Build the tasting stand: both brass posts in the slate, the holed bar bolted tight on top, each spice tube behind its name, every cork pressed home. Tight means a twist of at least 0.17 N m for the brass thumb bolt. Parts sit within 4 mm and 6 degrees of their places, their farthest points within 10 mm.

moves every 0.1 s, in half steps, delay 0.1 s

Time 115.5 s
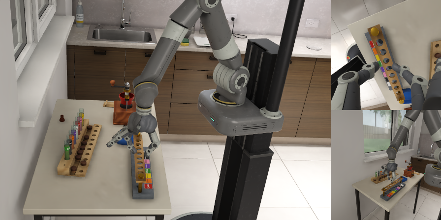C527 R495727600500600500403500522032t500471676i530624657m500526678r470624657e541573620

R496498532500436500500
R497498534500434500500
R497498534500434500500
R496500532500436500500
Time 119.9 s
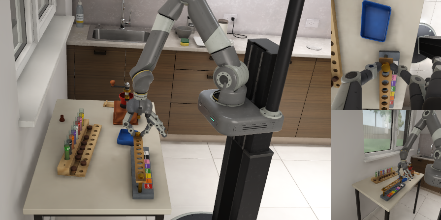C527 R490738653500600500600500508019t500478675i530617663m500520678r470617663e531581677

R500500500500522500500i500492505r500492505
R500500500500544500500i500492505r500492505
R500500500500570500500i500492505r500492505
R500500500500592500500i500492505r500492505
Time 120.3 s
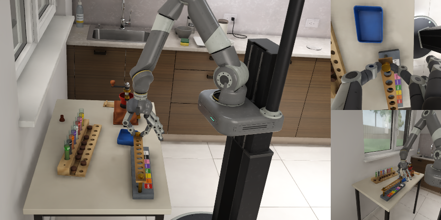C527 R490738653500600499597500475019t500478675i530606671m500520678r470606670e530581674

R500500500500600500500i500492505r500492504
R498500501500602500500i500493503r500491504
R498500501500600500500
R498500501500602500500
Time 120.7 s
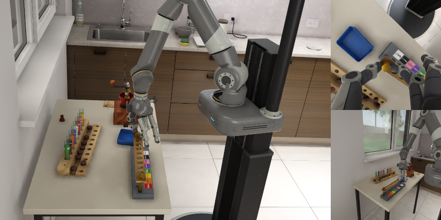C527 R490738653500600499559499419019t500478675i530597675m500521678r470597675e530579668

R498500501500602500500i500498501m500483493
R498500501502600499500
R497500500502600499500
R497498500500602500500
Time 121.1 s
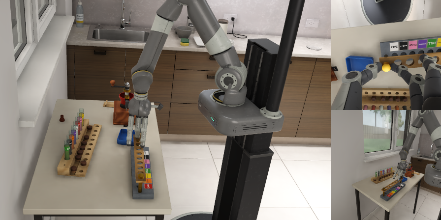C527 R491738653500600500475500403019t500479675i530595676m500521678r470595676e528578658

R498498501500602500500
R497500503500600500500
R497500503501600502500
R497498503501602502500
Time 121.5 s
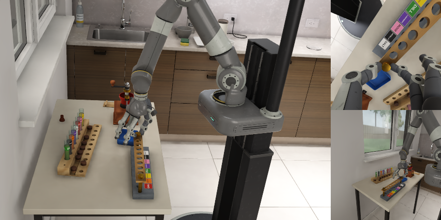C527 R491738653500600500420500440019t500479675i530595676m500521678r470595676e528577653

R497498503500602500500
R497500503500600500500
R498500504500600500500
R498498504500602500500
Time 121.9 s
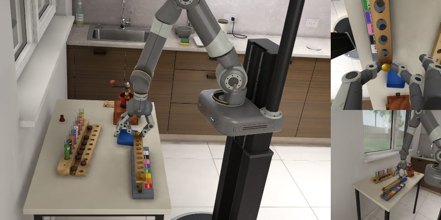C527 R490738653500600500401500514019t500478676i530595676m500520678r470595676e527577646

R498498504500602500500
R500500503500602500500
R500500503500602500500
R500498503500600500500
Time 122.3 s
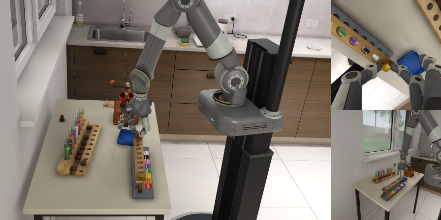C527 R490738653500600500441500580019t500478676i530595676m500520677r470595676e527578638

R500498503502600499500
R500500503502602499500
R501500502501602502500
R501498502501598502500
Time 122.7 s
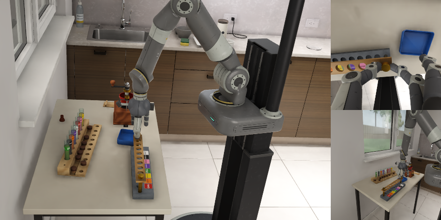C527 R490738653500600500515500599019t500478676i530595676m500520678r470595676e526580629

R501498502500578500500
R501500502500556500500t500509497m500488496
R501498502500528500500t500503499m500496499
R500498500502504499500t500499500m500501500
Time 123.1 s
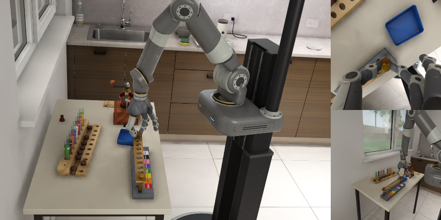C527 R490738653500600500563500577019t500478676i530595676m500520678r470595676e526582622

R500496500t500498500m500502500
R501494502500494500500t500497500m500503500
R501496502500476500500t500497500
R500500500500452500500t500497500i500502499r500502499
